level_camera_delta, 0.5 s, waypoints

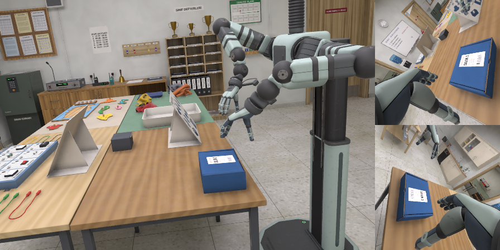R 169 331 1337, -5 100 -5, -69 -7 -72, 81, tips 13 -11 103, 18 89 104, 3 89 106, -11 90 102. L 145 340 1001, -9 100 4, 87 9 -48, 81, tips 13 10 103, 18 -88 105, 3 -90 105, -10 -90 102. Base. Camera 1355, -3 27 96, 100 10 0

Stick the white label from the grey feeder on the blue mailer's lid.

done
